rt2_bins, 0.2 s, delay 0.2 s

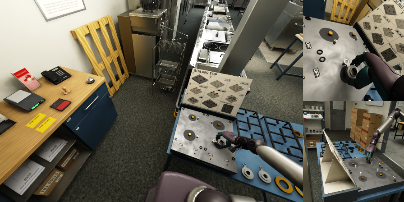R 479 -154 101, 0 0 -100, 82 58 0, 37, tips 16 20 124, 25 72 125, 6 73 125, -10 43 56, -22 42 51. Base. Camera 15 179 886, 62 23 -75, 35 -94 0

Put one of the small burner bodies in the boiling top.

0 128 128 124 128 128 128 196 128 128 128 128 128 128 128 128 128 128 128 128 128 128 128 128 128 128
